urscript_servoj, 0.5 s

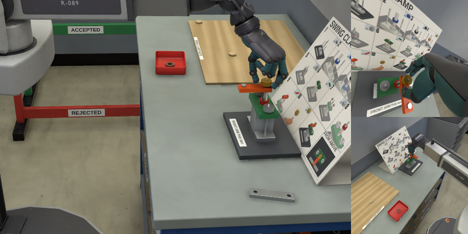R joints 4 94 116 -16 -61 26, 746 -80 1028, -1 -1 -100, 89 -45 -1, 37, tips 12 21 121, 24 73 123, 8 72 122, -8 30 69, -17 31 59. Torso joints 686. Camera 588 -1377 1661, -5 86 -50, 100 7 3
servoj([0.0710, 1.6437, 0.116, -0.2754, -1.0632, 0.4510])
rq_move(155)
set_thumb([0.012, 0.021, 0.121])
set_index([0.024, 0.073, 0.123])
set_middle([0.008, 0.072, 0.122])
set_ring([-0.008, 0.030, 0.069])
set_little([-0.017, 0.031, 0.059])
set_torso([0.686])

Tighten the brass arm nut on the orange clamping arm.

servoj([0.0821, 1.6429, 0.112, -0.2342, -1.0338, 0.3920])
rq_move(156)
set_thumb([0.014, 0.021, 0.122])
set_index([0.024, 0.074, 0.123])
set_middle([0.006, 0.074, 0.123])
set_ring([-0.009, 0.031, 0.076])
set_little([-0.017, 0.032, 0.070])
